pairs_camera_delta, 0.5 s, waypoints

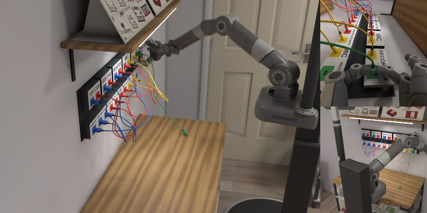R -113 -284 2075, -70 23 -68, 5 -93 -37, 5, tips 0 -17 157, 30 94 176, 0 11 160, -30 95 176. Base. Camera 1852, 1 -91 -42

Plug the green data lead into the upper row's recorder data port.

position x=+1 y=+0 z=+0 grip=+7 thumb thumb_x=+0 thumb_y=-5 thumb_z=+0 index index_x=+0 index_y=+1 index_z=+0 middle middle_x=+0 middle_y=+4 middle_z=+0 ring ring_x=+0 ring_y=+0 ring_z=+0 | base forward=+0 left=+0 turn_left=+0.0
